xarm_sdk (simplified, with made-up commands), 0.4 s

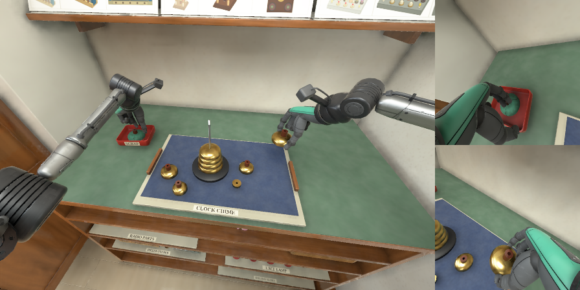R 556 -230 145, 0 28 -96, 100 -1 -1, 38, tips 15 10 124, 15 82 125, 6 45 63, -10 43 56, -22 42 51. L 720 266 79, -1 -7 -100, -77 -64 5, 45, tips 15 -16 124, 24 -77 126, 6 -77 125, -10 -40 66, -21 -39 60. Base. Camera 164 -4 483, 73 -4 -68, -5 -100 1
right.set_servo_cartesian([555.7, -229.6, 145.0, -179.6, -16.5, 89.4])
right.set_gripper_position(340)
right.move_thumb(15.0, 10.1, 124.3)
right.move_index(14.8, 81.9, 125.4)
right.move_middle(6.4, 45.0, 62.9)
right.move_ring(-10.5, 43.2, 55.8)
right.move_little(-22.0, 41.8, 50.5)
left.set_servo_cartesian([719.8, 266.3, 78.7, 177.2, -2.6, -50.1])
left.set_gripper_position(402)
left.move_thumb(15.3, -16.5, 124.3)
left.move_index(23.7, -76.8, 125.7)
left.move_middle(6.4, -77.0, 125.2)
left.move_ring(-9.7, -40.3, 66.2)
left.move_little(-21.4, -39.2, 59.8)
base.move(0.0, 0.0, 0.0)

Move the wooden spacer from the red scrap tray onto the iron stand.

right.set_servo_cartesian([555.2, -229.8, 145.5, -179.6, -16.5, 89.4])
right.set_gripper_position(208)
right.move_thumb(17.0, 39.0, 119.3)
right.move_index(17.8, 52.9, 119.4)
right.move_middle(6.4, 45.1, 62.8)
right.move_ring(-10.7, 43.5, 55.6)
right.move_little(-21.4, 41.4, 51.1)
left.set_servo_cartesian([743.5, 302.5, 68.6, 178.1, 0.3, -40.7])
left.set_gripper_position(398)
left.move_thumb(15.0, -16.3, 124.2)
left.move_index(23.8, -76.3, 125.8)
left.move_middle(6.4, -76.4, 125.3)
left.move_ring(-10.6, -40.3, 66.2)
left.move_little(-21.0, -38.9, 60.2)
base.move(-0.1, 0.0, 0.0)
